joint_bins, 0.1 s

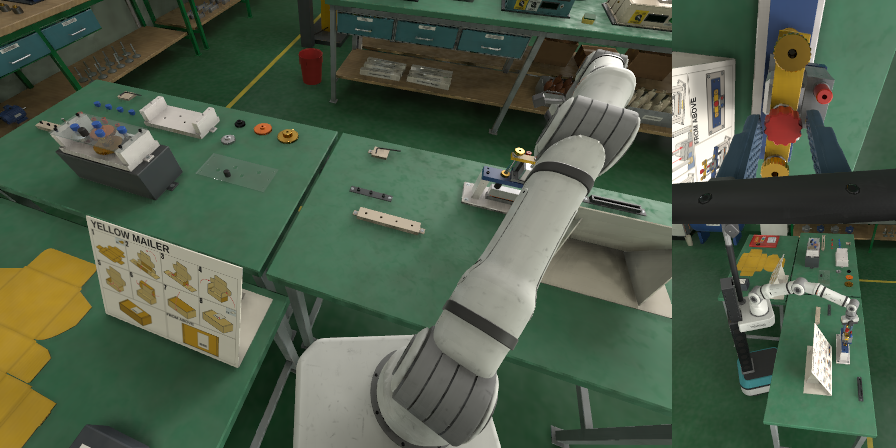R joints 39 58 45 0 77 61, 629 -454 224, 0 0 -100, 99 -16 0, 35. Torso joints 591. Base. Head -2 53. Camera -3 147 764, 60 -2 -80, -4 -100 0

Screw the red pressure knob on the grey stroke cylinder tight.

128 128 128 128 128 83 82 128 128 128 128 128 128
